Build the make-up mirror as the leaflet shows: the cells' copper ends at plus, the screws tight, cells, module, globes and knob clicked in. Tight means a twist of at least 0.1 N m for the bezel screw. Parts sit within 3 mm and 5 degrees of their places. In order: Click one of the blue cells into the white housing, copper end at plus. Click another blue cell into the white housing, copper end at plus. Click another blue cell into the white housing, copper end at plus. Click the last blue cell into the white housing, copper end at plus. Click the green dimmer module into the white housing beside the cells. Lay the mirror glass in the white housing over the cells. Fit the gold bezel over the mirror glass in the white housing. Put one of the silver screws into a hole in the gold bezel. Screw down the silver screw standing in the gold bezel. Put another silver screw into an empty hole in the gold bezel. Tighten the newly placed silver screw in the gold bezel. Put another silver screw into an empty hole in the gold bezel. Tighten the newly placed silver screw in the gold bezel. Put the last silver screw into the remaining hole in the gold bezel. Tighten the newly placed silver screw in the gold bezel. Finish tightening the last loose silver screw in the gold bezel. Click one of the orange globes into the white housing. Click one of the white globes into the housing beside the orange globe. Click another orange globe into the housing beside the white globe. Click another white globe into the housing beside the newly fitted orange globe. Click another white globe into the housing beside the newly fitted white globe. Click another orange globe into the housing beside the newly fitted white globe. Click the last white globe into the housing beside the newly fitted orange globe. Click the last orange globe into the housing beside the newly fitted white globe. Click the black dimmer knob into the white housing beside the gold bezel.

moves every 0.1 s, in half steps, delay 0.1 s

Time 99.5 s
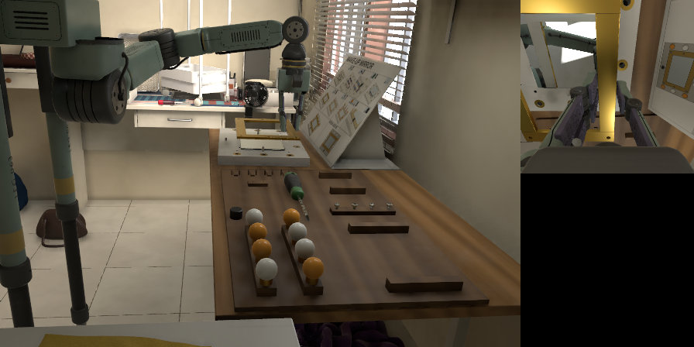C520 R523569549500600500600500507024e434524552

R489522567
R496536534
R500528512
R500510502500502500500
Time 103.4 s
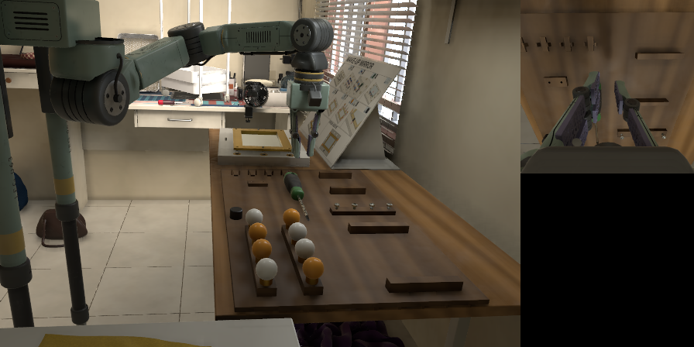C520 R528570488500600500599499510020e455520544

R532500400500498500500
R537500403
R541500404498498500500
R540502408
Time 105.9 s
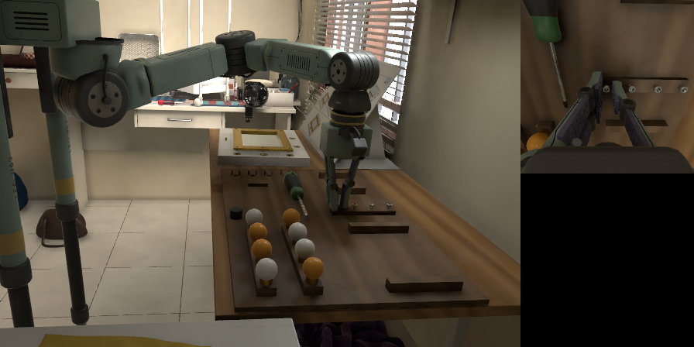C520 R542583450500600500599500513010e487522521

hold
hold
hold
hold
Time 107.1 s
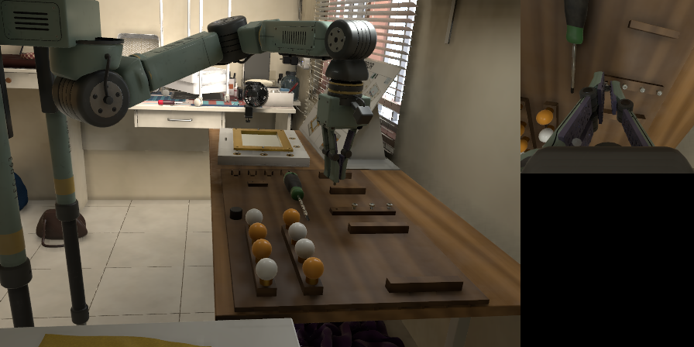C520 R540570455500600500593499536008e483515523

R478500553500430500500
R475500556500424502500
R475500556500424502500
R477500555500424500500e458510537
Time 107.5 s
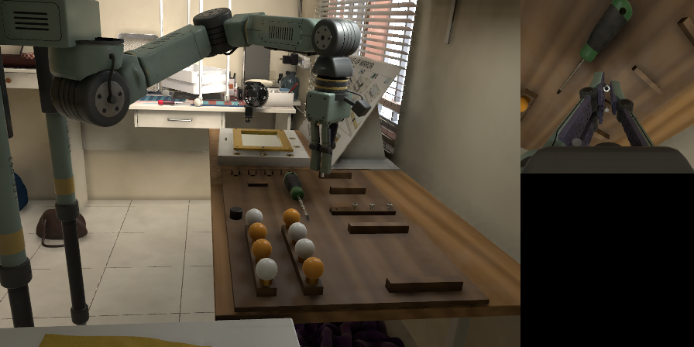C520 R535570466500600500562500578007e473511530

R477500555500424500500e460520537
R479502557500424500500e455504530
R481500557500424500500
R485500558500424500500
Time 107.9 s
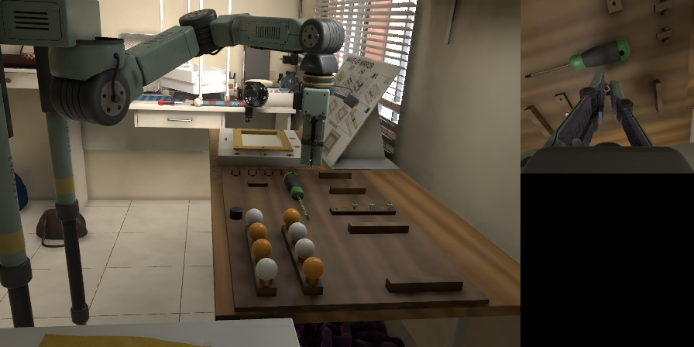C520 R530570478501600500510500600007e464512537

R487500559500424502500e461510525
R489500559500424502500e465518524
R491500559500424500500e460500517
R490500561502422500500e459484510
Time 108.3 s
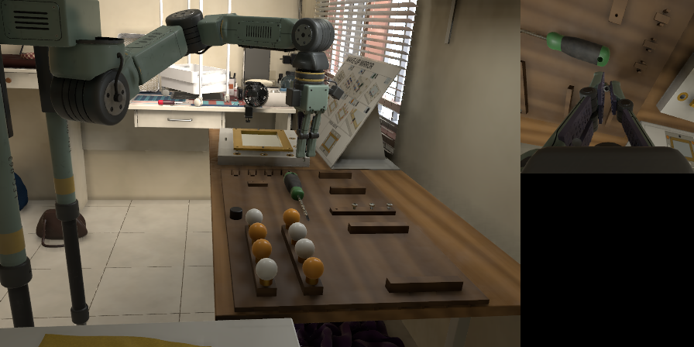C520 R527570491500600500454500589007e454512542

R492500562502424500500e462484509
R496500562500424500500e469508514
R496500560500424500500e472520517
R494500562500422500500
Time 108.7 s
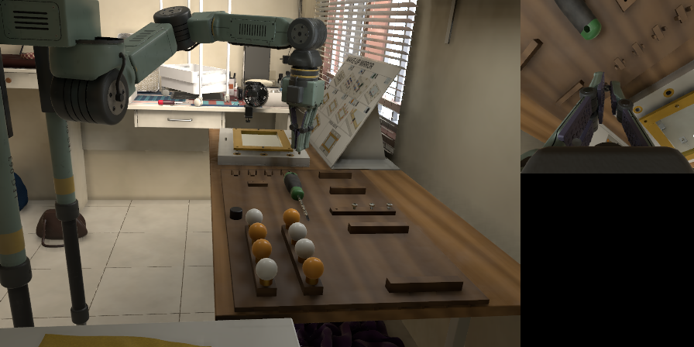C520 R526570504500600500413500549007e446511545

R495500560500424500500
R495500560500426500500
R495500560502424500500e473492503
R495500560502424500500e480516510
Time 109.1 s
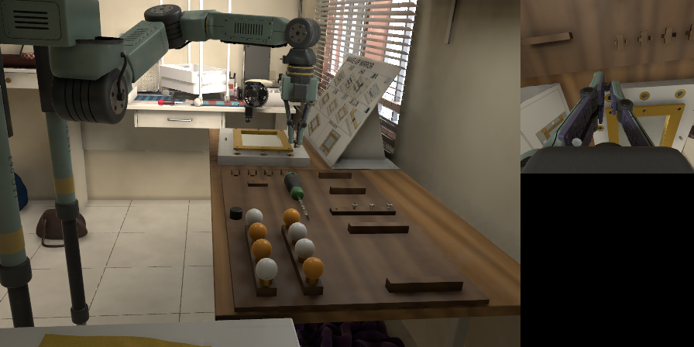C520 R525570518500600500400500494007e440510547

R494500562500424500500e480516510
R494502562500422500500e479500504
R495504556500428500500
R496516544500444500500
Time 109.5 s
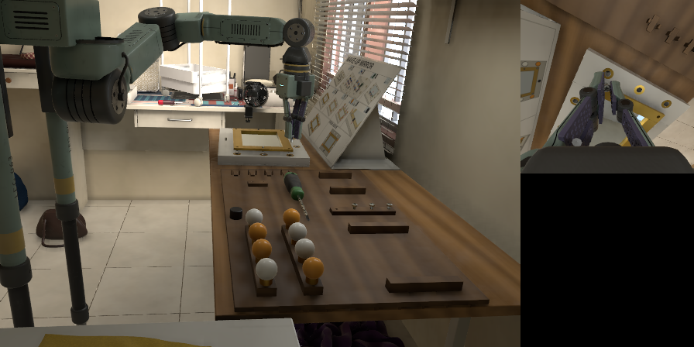C520 R523571531500600500420500440007e435512548

R497526528502466500500
R499520514502484498500
hold
R500500500500500500500
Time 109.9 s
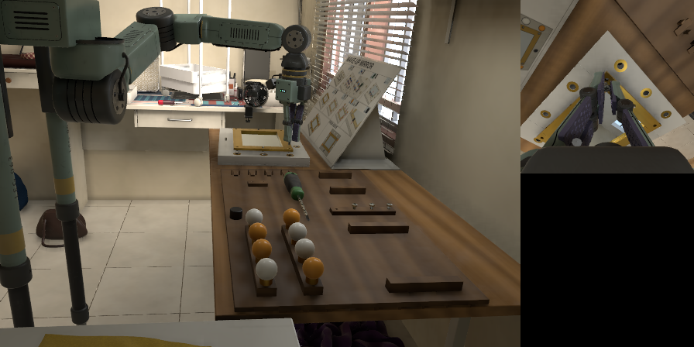C520 R523574536500600500435501424007e433512548

hold
R500502498
R500510498
R500516498
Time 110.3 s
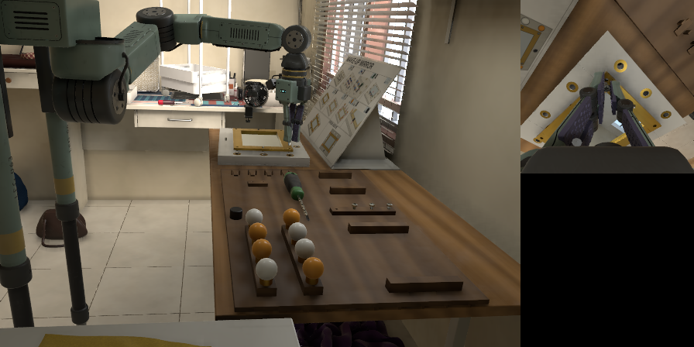C520 R523575536500600500435500424007e433512548

R502518500
R500516500
R500514500
R500512500
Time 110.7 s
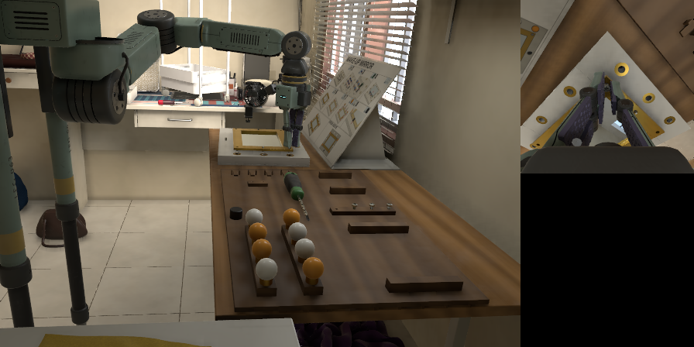C520 R523578536500600500435500424007e434514549

R500508500
hold
hold
R500502498500546500500
R500502500500594500500
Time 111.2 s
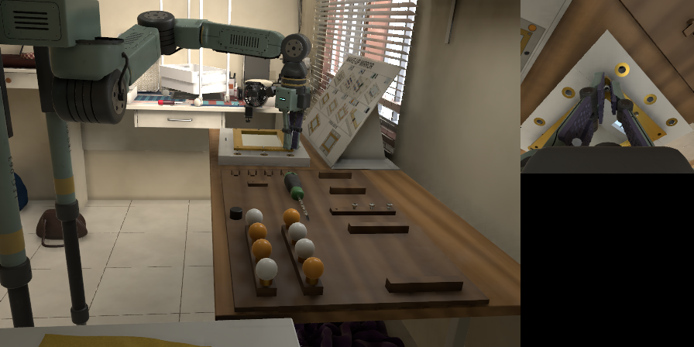C520 R523580536500600500435500424007e434514549

R498502500500612500500
R498502500500614500500
R498502500500616502500e505530507
R500502500500616502500
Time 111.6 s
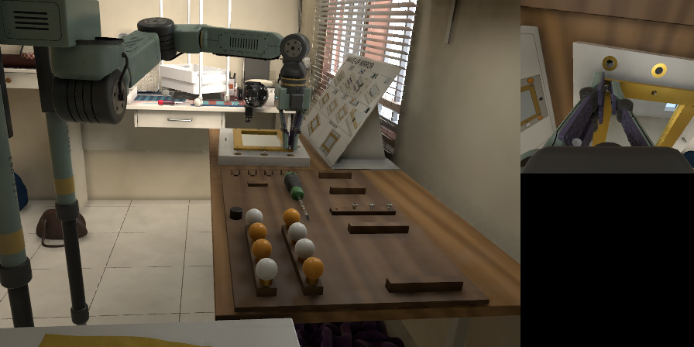C520 R523580536501600500401501490007e433519550

R500502500500616500500
R500502500500616500500
R500502500500614500500
R500502500500614500500
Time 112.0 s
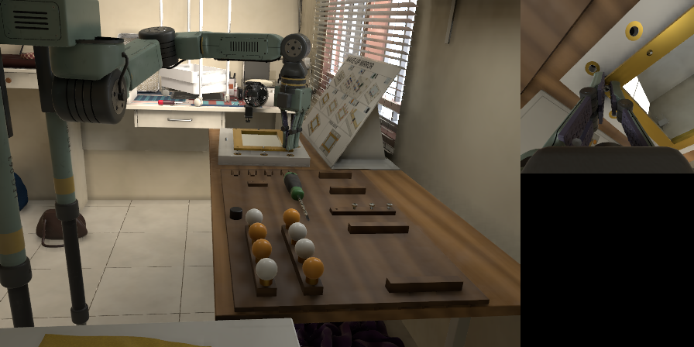C520 R523580536500600500428500569007e434524552

R500502502500616500500
R500502502500616500500
R500502500500612500500
R500502500500614500500
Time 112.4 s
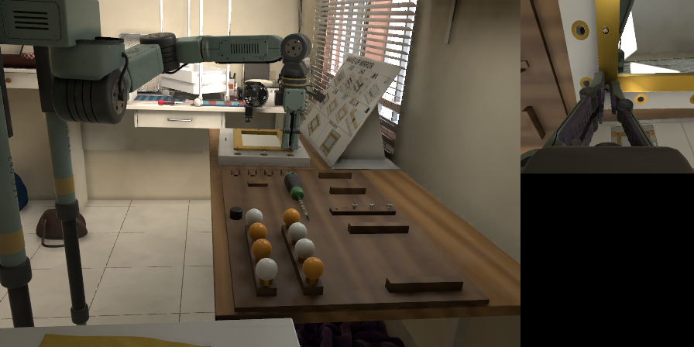C520 R523580536500600500506500600007e434527552

R500502500502616500500
R500502500500614500500
R502502500500616500500e506518501
R502502500500616500500
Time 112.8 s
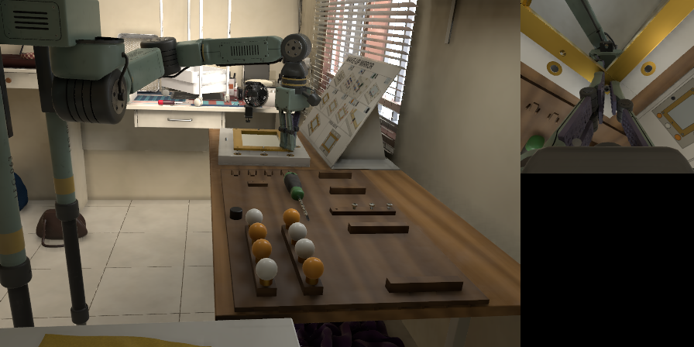C520 R523580536500600500578500562007e435530552

R500504500502614500500
R500504500500614500500
R502504500500616500500
R502502500500614500500
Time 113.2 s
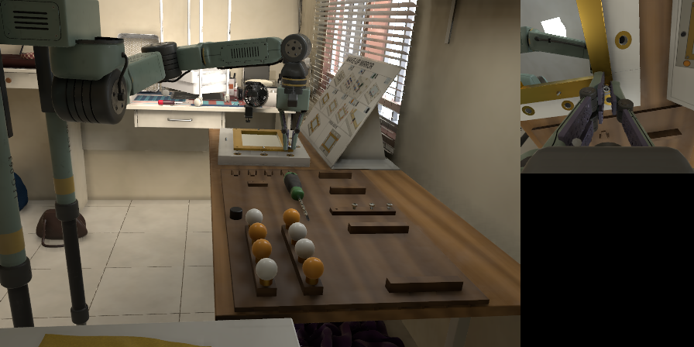C520 R523580536501600500598499480007e435533553

R500502500502614500500
R500502500502616500500e496486499
R500502500500616500500
R500502500500608500500
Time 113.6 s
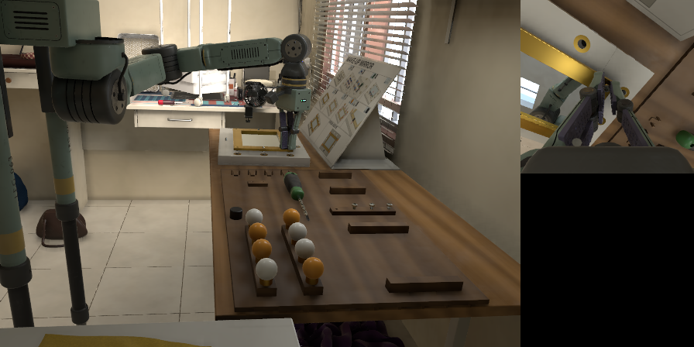C520 R523580536500600500550500413007e435533553

R500502500502566500500
hold
R502502500500504500500
hold
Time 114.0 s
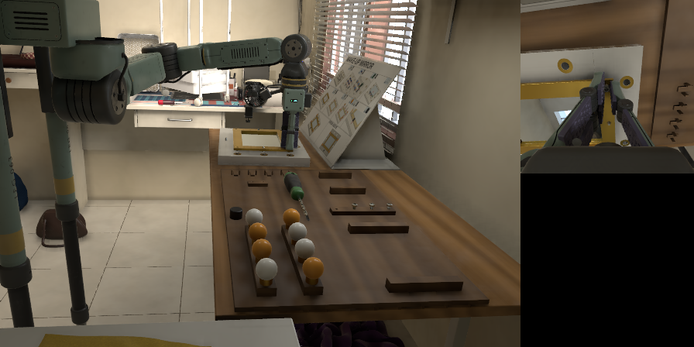C520 R523580536500600500500500400007e436533553

hold
R502500500500498500510
R502500500500490500506
R502500500500450500500
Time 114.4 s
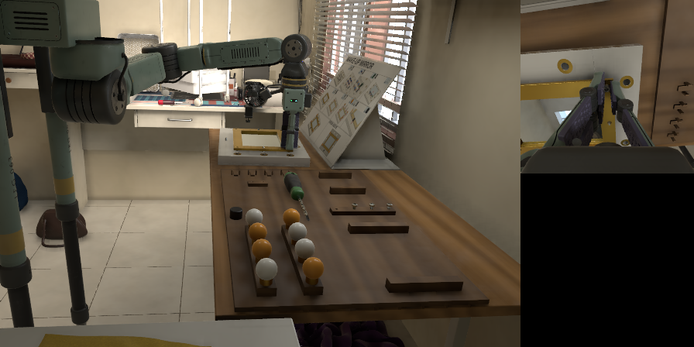C520 R523580536500600500500500400008e436533553

R502500502500406498500
R500498502500384500500
R500498500500380500500
R502498500500382500500
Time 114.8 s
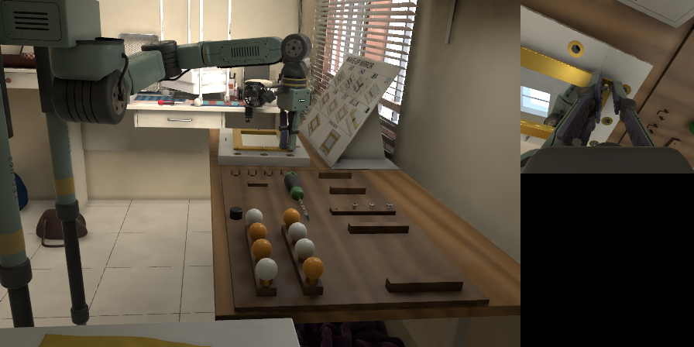C520 R523580536500600500555500416013e435531552

R502500502500380500500
R500500502500380500500
R500500502500382500500
R500498502500384500500
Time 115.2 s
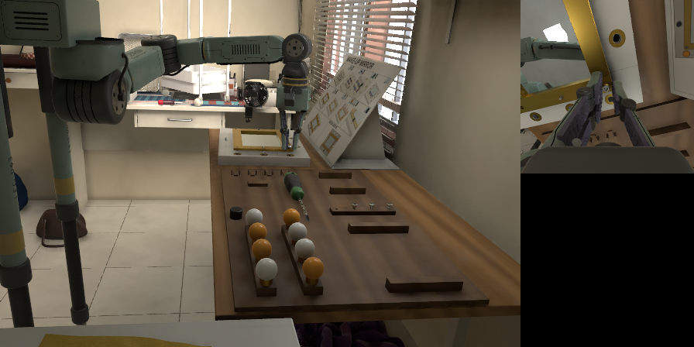C520 R524579536500600500600500490013e435527552

R500500502500380500500
R500500500500380498500
R498500502500380498500
R498500500498384500500
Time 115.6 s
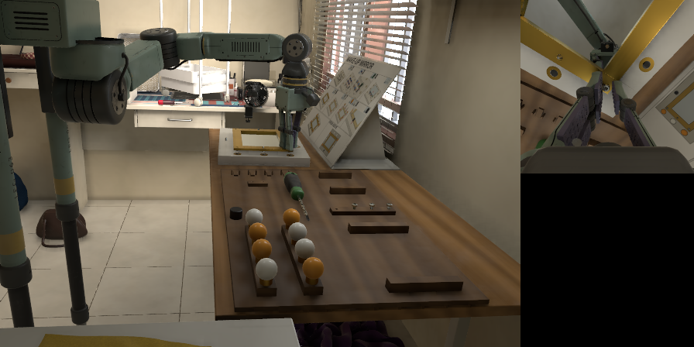C520 R524579536500600500570500571013e435523551

R498500500498384500500
R500500500500382500500
R498500500500380500500
R500498500500380500500
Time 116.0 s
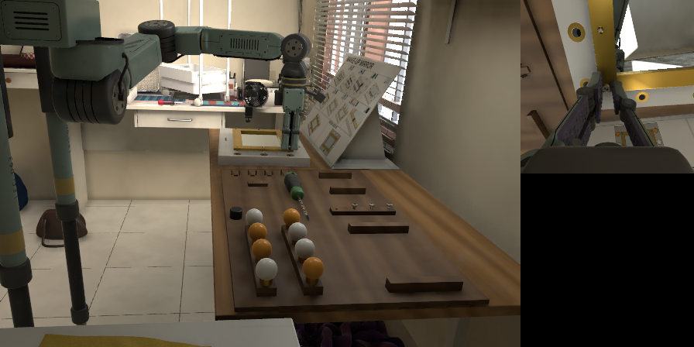C520 R523579536500600500491500600013e434519550

R498500500500382500500
R500500500500382500500
R498500500500384500500e501482494
R500498498500384500500e500504502
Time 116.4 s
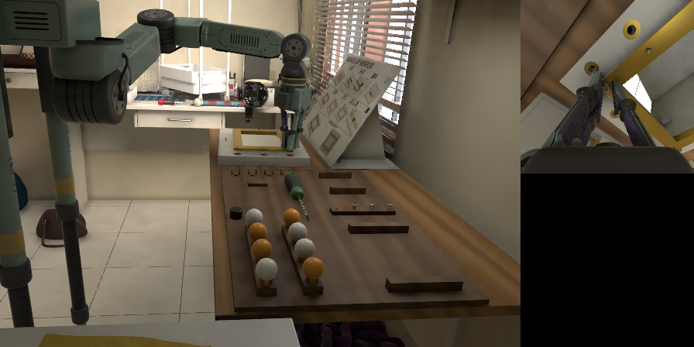C520 R523579536500600500416500555013e434512549

R498500498498384500500
R500502498498382500500e498496500
R500500500500384500500e498504502
R500500498500382500500
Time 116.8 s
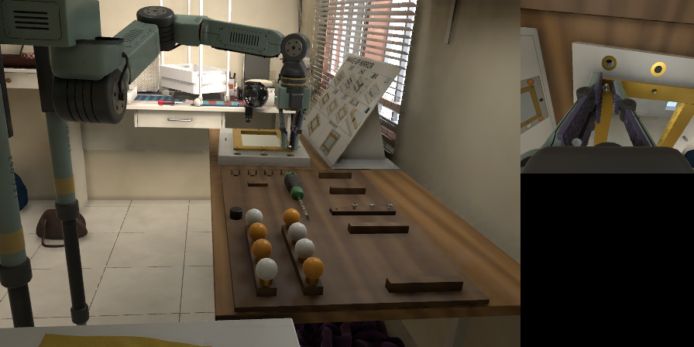C520 R523579536500600500404500470013e433512548

R500500498500390500487
R502498498500430500500
hold
hold
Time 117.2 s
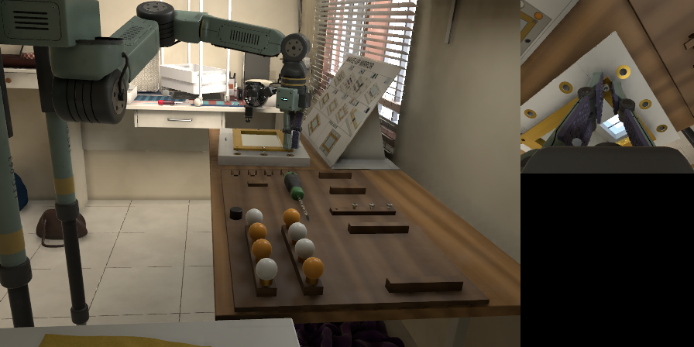C520 R523579536500600500449500414009e434509547

R500500500500500500500
hold
R500498500500508500500
R500498500500550500500
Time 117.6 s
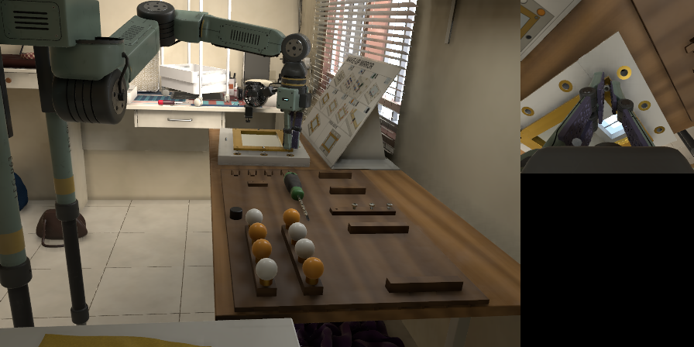C520 R523579536500600500451500413008e434509547

R500500500500594500500e498532512
R500500502500614500500
R500500502500620500500
R500500502500620500500
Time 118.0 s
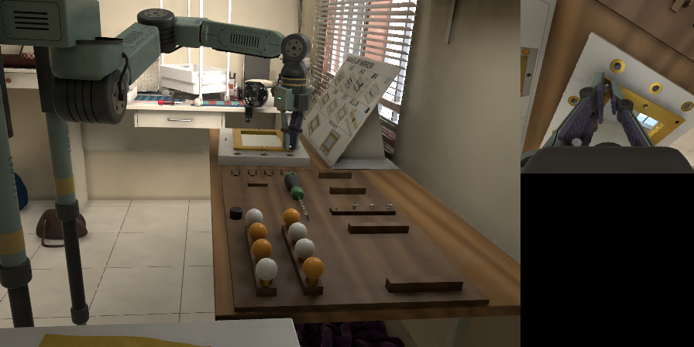C520 R523580536500600500411500454008e434514549

R500498502500620500500
R500498502500620500500
R500500502500618500500
R502500502500620500500
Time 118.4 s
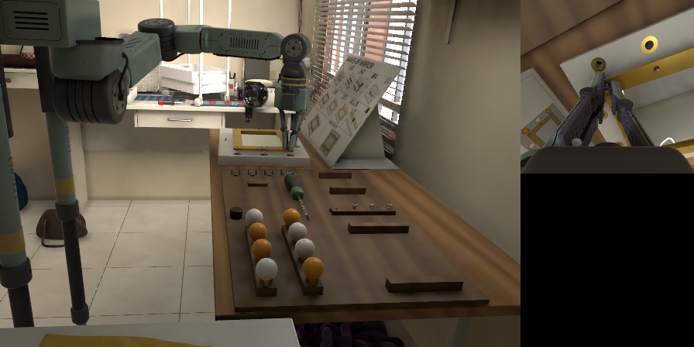C520 R523580536500600500409500541008e434519550

R502500502500618500500
R502500500500622500500
R502500500500620498500
R502500500500620498500
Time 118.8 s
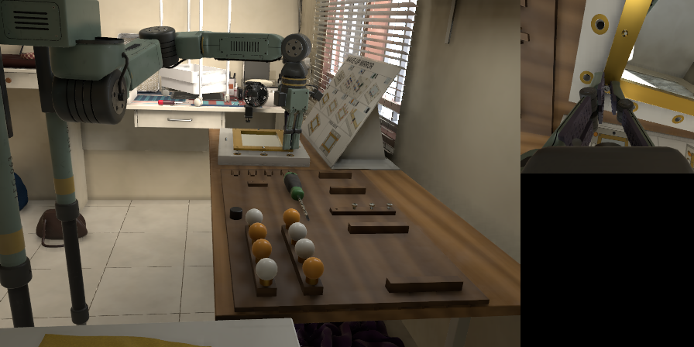C520 R523580536500600500474500597008e434523551

R502498500500620500500
R502498500500618500500
R502500500500618500500
R502500500500620500500e504522503
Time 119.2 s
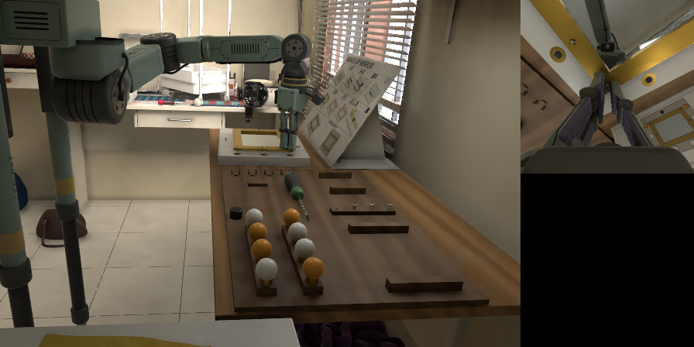C520 R523580536500600500559500581008e435527552

R502500498500618498500
R502498498500616498500
R500498498500618500500
R500498498500620500500
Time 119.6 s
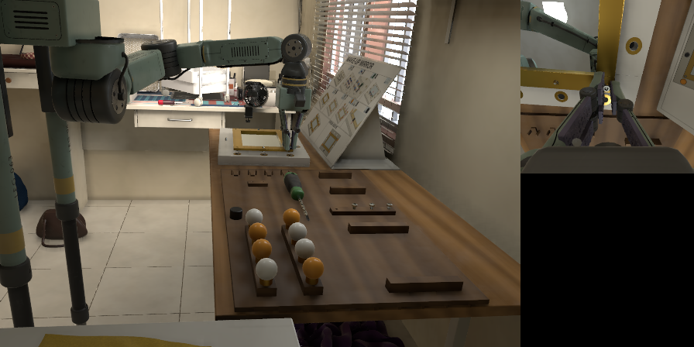C520 R523580536500600500600500505007e435531552

R500498498500622500500
R500498498500620500500
R500500500500620498500
R500500500500620498500
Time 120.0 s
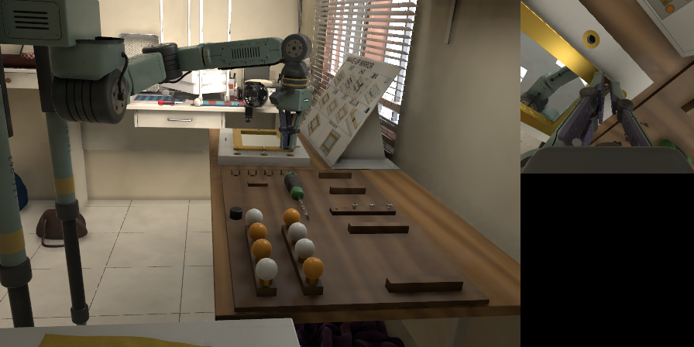C520 R523580536500600500566500425007e436533553

R500500500500610500500
R500498500500570500500
hold
hold
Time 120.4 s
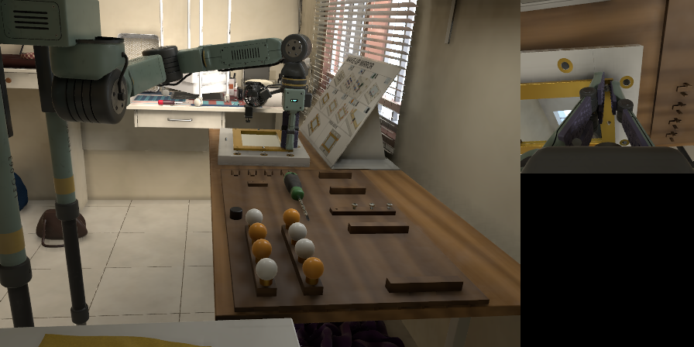C520 R523580536500600499498499400007e436535553

hold
R500498500500500500510
R500498500500492500505
R502498500500452500500
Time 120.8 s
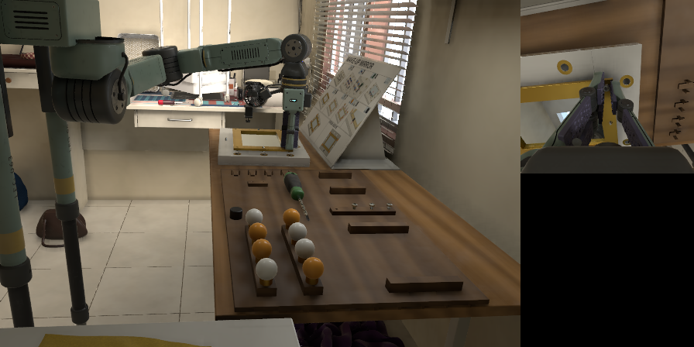C520 R523580536500600499497499400010e436535553

R502500500500406500500e500500500
R500502500500386500500
R500502500500384500500
R500500500500382500500
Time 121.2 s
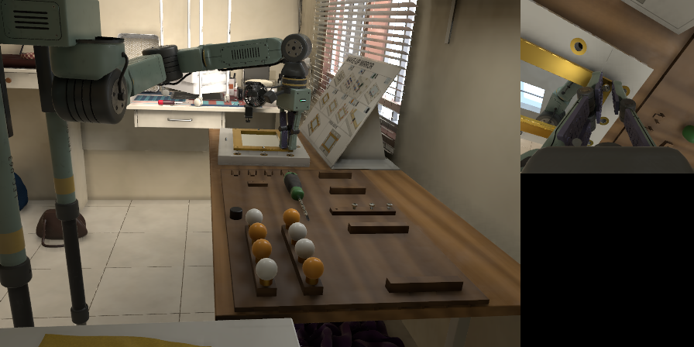C520 R523580536500600500560500420013e436534553

R500500500500378500500
R500500502500382500500
R502500502500380500500
R502500502500378500500
